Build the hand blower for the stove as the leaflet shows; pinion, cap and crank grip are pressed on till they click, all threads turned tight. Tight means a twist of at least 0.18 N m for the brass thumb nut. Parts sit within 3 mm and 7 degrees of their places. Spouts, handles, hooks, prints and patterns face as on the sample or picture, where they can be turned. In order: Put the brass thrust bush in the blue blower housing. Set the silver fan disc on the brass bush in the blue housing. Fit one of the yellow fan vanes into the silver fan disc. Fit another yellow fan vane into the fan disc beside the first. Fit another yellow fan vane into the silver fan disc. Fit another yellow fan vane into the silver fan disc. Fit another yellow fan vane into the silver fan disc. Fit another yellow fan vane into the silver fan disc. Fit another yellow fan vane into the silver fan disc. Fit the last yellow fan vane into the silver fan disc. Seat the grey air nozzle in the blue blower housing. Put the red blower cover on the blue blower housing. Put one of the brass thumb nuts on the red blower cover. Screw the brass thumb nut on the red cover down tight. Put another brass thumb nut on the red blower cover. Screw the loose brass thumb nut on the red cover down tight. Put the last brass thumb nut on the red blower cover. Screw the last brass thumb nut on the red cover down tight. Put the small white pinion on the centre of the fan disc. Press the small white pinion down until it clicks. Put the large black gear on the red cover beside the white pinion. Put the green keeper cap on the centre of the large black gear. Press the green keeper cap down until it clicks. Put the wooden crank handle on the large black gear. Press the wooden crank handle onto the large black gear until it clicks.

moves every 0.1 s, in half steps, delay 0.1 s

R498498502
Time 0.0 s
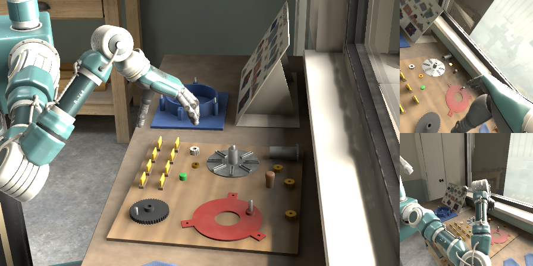C528 R476660567500600500598500521096t515488623i521606624m504606625r487607622l472604602e403666526

Rm500498500
Ri498500500m500481499r500489501l500498501
Ri496500500m500456485r500458494l502476507
Ri495500500m502445462r502437467l506446496
Rm502459456r503450448l507439468
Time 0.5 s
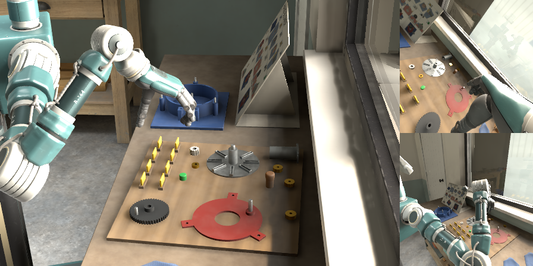C528 R476660567500600500598500521086t515488623i518605624m504572617r487576620l473589608e403666526

Ri498500500m502483469l505462455
Rl501489465
Rm500499494l500500486
Rm500500496r500501495l501500495
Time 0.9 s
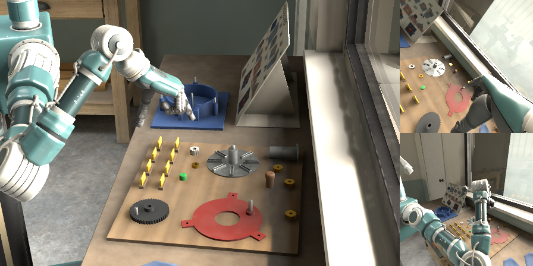C528 R476660567500600500598500521072t515488623i515605624m506544578r490540571l478538564e403666526

Rl501501496 B499503498
Rl500501497 B498510492
Rr500500499l500501499 B495521483
B493532474
